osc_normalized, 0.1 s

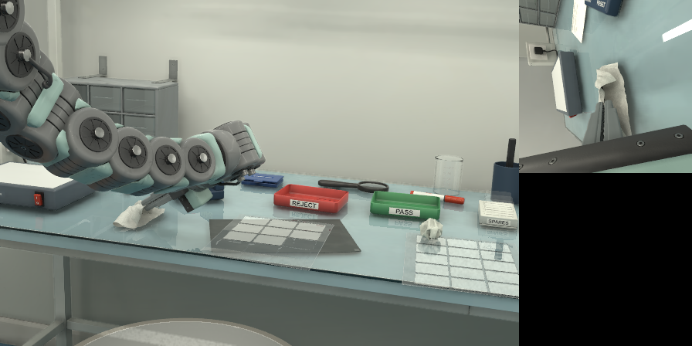R 717 27 40, 25 81 -53, 7 -56 -83, 2. Base. Camera -600 -584 455, 94 26 -23, 27 -96 4

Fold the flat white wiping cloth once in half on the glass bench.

[0.000, 0.000, 0.000, 0.000, 0.000, 0.000, 1.00, 0.000, 0.000, 0.000]
